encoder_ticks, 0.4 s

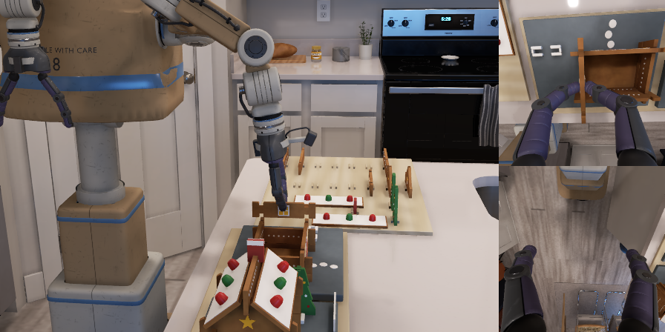R joints 126 -13 -105 79 -73 39 93, 347 7 290, 0 0 -100, 0 100 0, 126, tips 0 -74 146, 0 74 147. L joints 110 -3 123 102 46 13 -9, 350 509 131, -2 16 -99, 100 -1 -2, 2, tips 0 10 145, 0 -8 146. Torso joints 651. Base. Camera 1588 616 604, -94 -13 -30, -13 99 -2
3487,1901,848,2946,1214,2494,3103,126,0,-74,146,0,74,147,3302,2013,3444,3204,2573,2198,1940,2,0,10,145,0,-8,146,651,0,0,2048

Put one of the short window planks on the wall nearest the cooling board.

3487,1901,848,2946,1214,2494,3103,126,0,-74,146,0,74,147,3285,2011,3451,3200,2564,2183,1948,0,0,3,142,0,3,141,651,0,0,2048
